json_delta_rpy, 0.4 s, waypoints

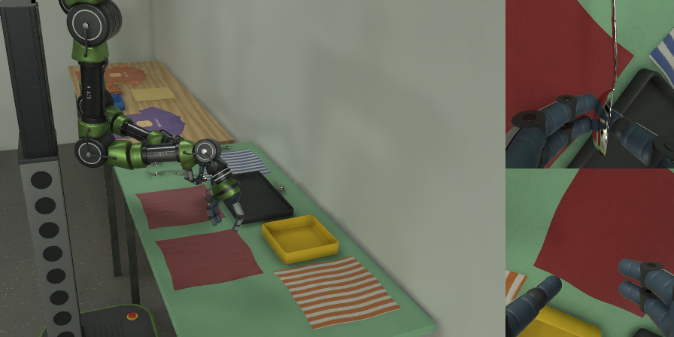R 399 -418 153, 0 0 -100, -57 82 0, 53, tips 0 -35 145, 12 35 146, -12 35 146. L 433 48 75, 30 20 -93, 77 53 36, 0, tips 0 14 144, 12 -2 145, -12 -4 145. Base. Camera -42 -1776 1014, 32 84 -43, 94 -35 3

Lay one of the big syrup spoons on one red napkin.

{"right": {"thumb": {"thumb_x": 0.0, "thumb_y": 0.1, "thumb_z": 0.0}, "index": {"index_x": 0.0, "index_y": -0.6, "index_z": -0.2}, "middle": {"middle_x": 0.0, "middle_y": -0.6, "middle_z": -0.2}}, "left": {"position": {"x": -14.5, "y": -54.4, "z": -4.3}, "rotation": {"roll": 4.0, "pitch": -6.2, "yaw": -15.6}, "thumb": {"thumb_x": 0.0, "thumb_y": -4.7, "thumb_z": -1.8}, "index": {"index_x": 0.0, "index_y": 6.0, "index_z": -2.0}, "middle": {"middle_x": 0.0, "middle_y": 2.0, "middle_z": 0.0}}, "base": {"forward": 0.0, "left": -0.1, "turn_left": 0.0}}
